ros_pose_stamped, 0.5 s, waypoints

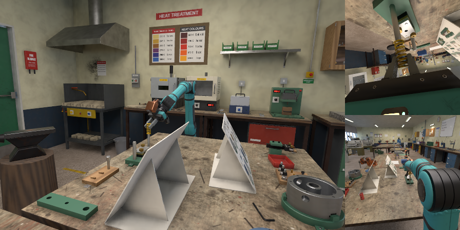R 886 158 173, 82 -6 -57, 8 100 0, 26. Base. Camera 1774 945 445, -81 -56 -17, -57 82 2
pose: {position: {x: 0.8862, y: 0.1575, z: 0.1733}, orientation: {x: 0.035, y: 0.887, z: -0.018, w: 0.461}}
gripper: {position: 0.0258}
base: {forward: 0.0000, left: 0.0000, turn_left: 0.000}

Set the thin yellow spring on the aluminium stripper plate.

pose: {position: {x: 0.8860, y: 0.1573, z: 0.1306}, orientation: {x: 0.035, y: 0.887, z: -0.017, w: 0.461}}
gripper: {position: 0.0000}
base: {forward: 0.0000, left: 0.0001, turn_left: 0.000}
